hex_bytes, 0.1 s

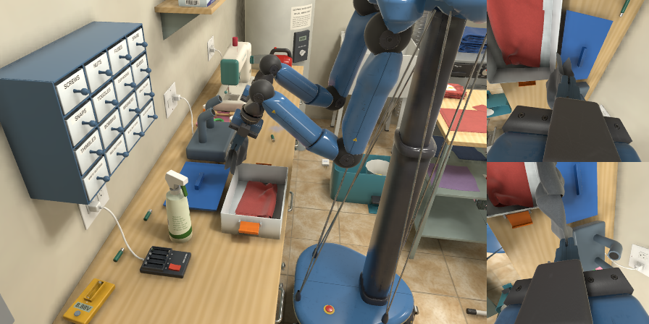R 1 662 1271, -40 92 -5, -91 -39 15, 3. L -27 663 1098, -35 92 18, -91 -38 15, 3. Base. Camera 884, 0 55 83, 100 0 0

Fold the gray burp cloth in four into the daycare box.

94377A7FB7F47FF7F4FFF9357727AE7E57F8802F13800800800
